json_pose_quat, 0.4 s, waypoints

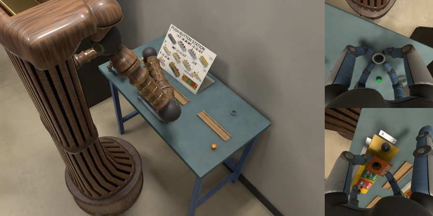R 416 -107 96, 0 0 -100, 93 -36 0, 65, tips 0 -41 179, 133 0 168, 0 44 179, -127 0 171. L 405 193 18, 0 0 -100, -87 49 0, 52, tips 0 36 179, 35 0 178, 0 -36 178, -36 0 178. Base. Camera -389 -1063 1458, 43 45 -78, 73 -68 1
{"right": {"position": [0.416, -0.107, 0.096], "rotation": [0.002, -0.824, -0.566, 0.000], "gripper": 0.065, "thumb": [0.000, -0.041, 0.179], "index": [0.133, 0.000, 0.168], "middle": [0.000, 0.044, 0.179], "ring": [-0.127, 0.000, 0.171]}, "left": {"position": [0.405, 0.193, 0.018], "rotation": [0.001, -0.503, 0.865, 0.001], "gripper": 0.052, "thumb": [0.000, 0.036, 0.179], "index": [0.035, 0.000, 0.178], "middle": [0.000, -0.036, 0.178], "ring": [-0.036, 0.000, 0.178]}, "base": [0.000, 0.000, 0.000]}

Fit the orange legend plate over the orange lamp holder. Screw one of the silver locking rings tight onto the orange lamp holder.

{"right": {"position": [0.415, -0.106, 0.093], "rotation": [0.000, -0.823, -0.568, 0.001], "gripper": 0.050, "thumb": [0.000, -0.037, 0.177], "index": [0.136, 0.000, 0.167], "middle": [0.000, 0.037, 0.176], "ring": [-0.126, 0.000, 0.171]}, "left": {"position": [0.404, 0.193, 0.017], "rotation": [0.001, -0.502, 0.865, 0.001], "gripper": 0.059, "thumb": [0.000, 0.040, 0.179], "index": [0.038, 0.000, 0.179], "middle": [0.001, -0.038, 0.179], "ring": [-0.038, 0.000, 0.179]}}
